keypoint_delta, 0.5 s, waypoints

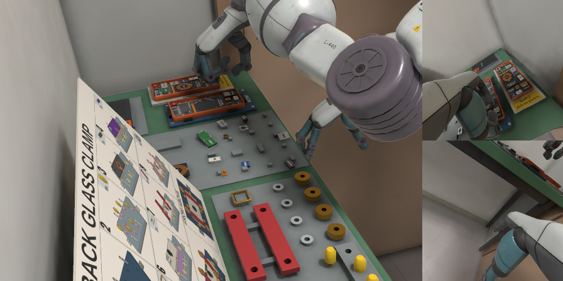R 227 731 1050, 9 100 2, -99 9 -4, 119, tips 21 -14 152, 30 130 154, 6 130 154. L -20 503 1041, 13 99 4, 96 -13 25, 14, tips 24 -34 133, 26 -83 135, 9 -54 93. Base. Camera 1407, -6 54 84, 99 11 0

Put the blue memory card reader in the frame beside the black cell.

R500500500t500500500i500500500m500500500 L526488324473505491486498498t500496500i501507500m500500500 B500500500
